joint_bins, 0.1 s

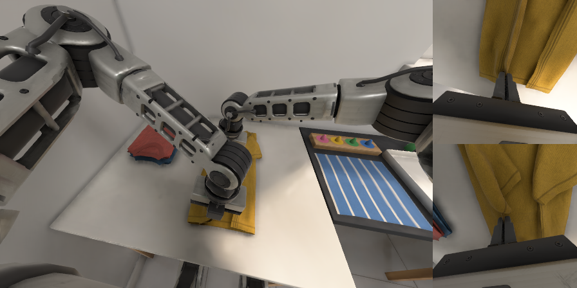R joints 95 6 -110 81 -79 63 -107, 450 51 43, 1 15 -99, -2 -99 -15, 2. L joints 106 11 -117 126 92 -70 109, 265 48 44, 0 15 -99, -2 -99 -15, 4. Torso joints 302. Base. Camera 120 13 438, 70 12 -70, 17 -99 0

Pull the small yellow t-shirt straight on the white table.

127 132 129 131 128 126 127 0 128 124 129 125 130 126 129 14 128 128 128 128
